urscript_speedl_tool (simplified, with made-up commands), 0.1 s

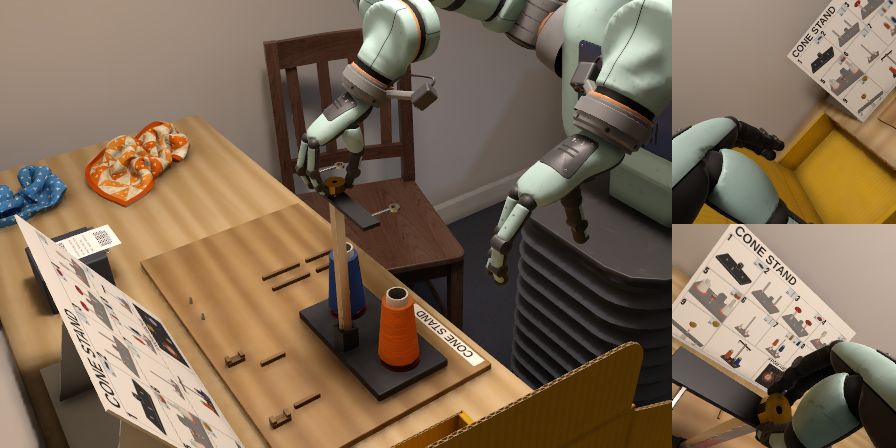R -30 448 787, 0 100 0, -96 0 -27, 21, tips 11 22 104, 20 55 105, 5 56 105. L 161 388 537, 0 100 0, 89 0 46, 81, tips 13 10 103, 18 -89 104, 3 -90 105. Base. Camera 747, -3 54 84, 100 6 0

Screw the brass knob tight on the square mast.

right: speedl(in_tool([0.000, 0.000, 0.000, -0.01, 0.02, 1.86]), a=5)
right: rq_move(235)
right: set_thumb([0.000, 0.000, 0.000])
right: set_index([0.000, 0.000, 0.000])
right: set_middle([0.000, 0.000, 0.000])
left: speedl(in_tool([0.000, 0.000, 0.000, 0.00, 0.00, 0.00]), a=5)
left: rq_move(0)
left: set_thumb([0.000, 0.000, 0.000])
left: set_index([0.000, 0.000, 0.000])
left: set_middle([0.000, 0.000, 0.000])
set_base([0.000, 0.000, 0.00])
